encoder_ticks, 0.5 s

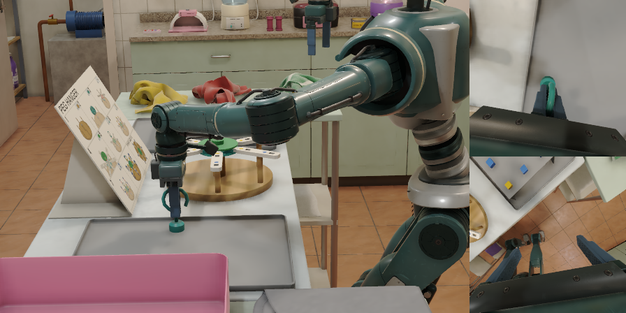R joints -13 127 23 116 -54 80 -145, 364 -313 275, 0 0 -100, 0 -100 0, 110. L joints 76 72 -87 97 -96 81 50, 434 411 49, -1 0 -100, -42 91 1, 7. Torso joints 382. Base. Camera -362 1761 697, 41 -85 -32, -90 -43 -3
1902,3498,2311,3370,1432,2959,398,110,2913,2869,1057,3151,961,2967,2613,7,382,0,0,2048

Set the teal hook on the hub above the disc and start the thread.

1903,3497,2310,3370,1431,2959,397,110,2949,2872,1084,3170,979,3029,2637,0,382,0,0,2048
